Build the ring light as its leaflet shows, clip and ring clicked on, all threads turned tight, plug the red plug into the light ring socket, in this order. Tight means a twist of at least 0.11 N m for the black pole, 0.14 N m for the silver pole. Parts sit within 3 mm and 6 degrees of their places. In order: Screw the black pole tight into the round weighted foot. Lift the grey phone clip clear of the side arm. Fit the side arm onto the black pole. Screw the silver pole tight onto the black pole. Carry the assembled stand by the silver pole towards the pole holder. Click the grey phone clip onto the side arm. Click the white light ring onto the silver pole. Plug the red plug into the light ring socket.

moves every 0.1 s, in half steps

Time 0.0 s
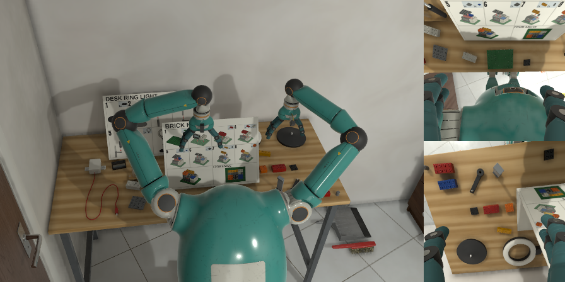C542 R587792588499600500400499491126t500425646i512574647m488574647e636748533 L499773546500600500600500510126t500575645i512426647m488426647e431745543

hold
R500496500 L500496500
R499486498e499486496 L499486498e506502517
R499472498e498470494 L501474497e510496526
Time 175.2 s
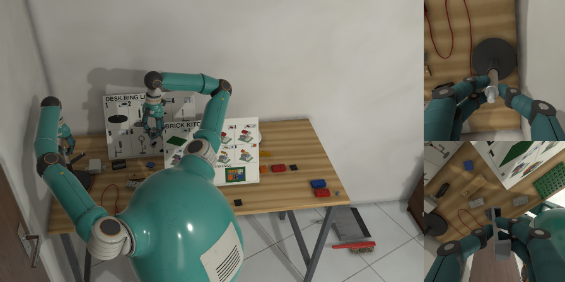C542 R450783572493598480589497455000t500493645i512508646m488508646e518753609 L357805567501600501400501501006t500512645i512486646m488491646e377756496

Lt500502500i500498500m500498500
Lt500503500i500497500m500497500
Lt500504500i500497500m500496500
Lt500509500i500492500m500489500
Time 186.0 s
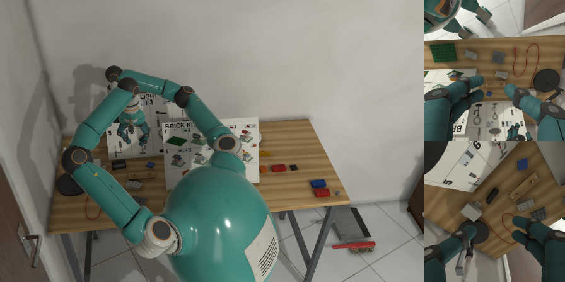C542 R408796598493597479584494447050t500466645i512533647m488533647e483761607 L440762539501600501400501493028t500523645i512478647m488478647e410726474

B481482510
B489490506
hold
hold
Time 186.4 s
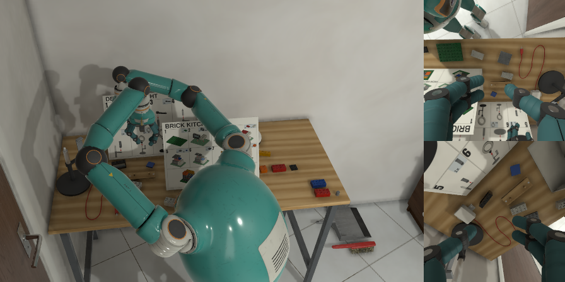C542 R414796598493597478585494448050t500466645i512533647m488533647e488761608 L447762539501600501400501490028t500523645i512478647m488478647e418726473

hold
hold
hold
hold
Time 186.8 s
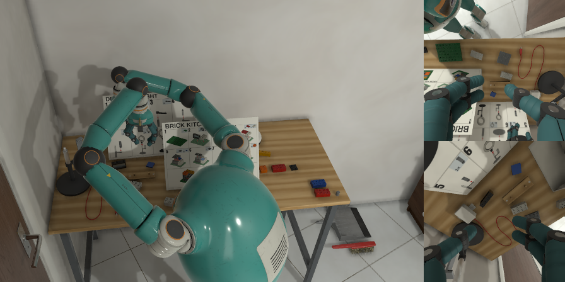C542 R413796597494597478585494448050t500466645i512533647m488533647e487761607 L446762539501600501400501491028t500523645i512478647m488478647e418726473

hold
R519482510
R543460522
R570442537
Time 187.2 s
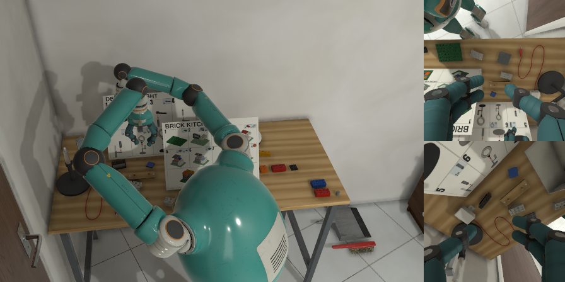C542 R417792600493597479585494448050t500466645i512533647m488533647e491759610 L445762539501600501400501491028t500523645i512478647m488478647e418726473

R591436548e581462533
R604446554e595464534
R611462556e602480531
R613480555497500499500e603494527
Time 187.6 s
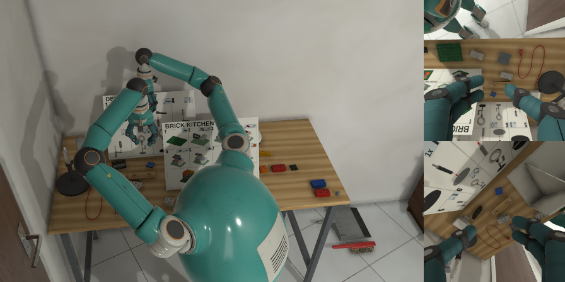C542 R436781610493598479585495448050t500466645i512533647m488533647e511753617 L446762539501600501400501491028t500523645i512478647m488478647e418726473

R614490552e604494520
R614502546
R615506542
R616510541499510498500
